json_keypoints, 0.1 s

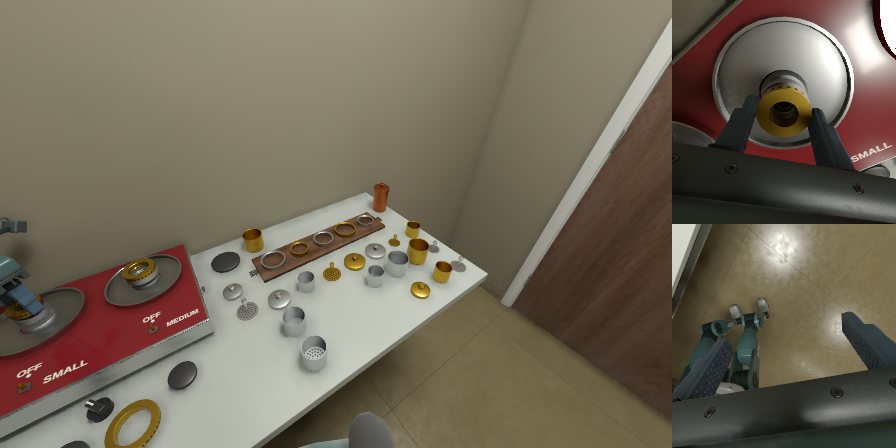R 358 -400 384, 0 0 -100, 0 -100 0, 110. L 375 668 118, 0 0 -100, -13 -99 0, 51. Base. Camera 116 9 568, 79 8 -60, 11 -99 0
{"right": {"points": [357.8, -400.6, 504.1, 358.0, -335.4, 384.2, 357.7, -465.4, 384.0]}, "left": {"points": [375.4, 668.0, 238.3, 370.3, 632.8, 118.3, 379.7, 703.3, 118.3]}, "base": [0.0, 0.0, 0.000]}

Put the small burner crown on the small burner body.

{"right": {"points": [357.5, -400.9, 503.9, 357.7, -335.7, 384.0, 357.5, -465.7, 383.8]}, "left": {"points": [375.1, 668.1, 231.4, 371.0, 638.2, 111.4, 378.9, 698.1, 111.4]}, "base": [0.2, -0.2, 0.000]}
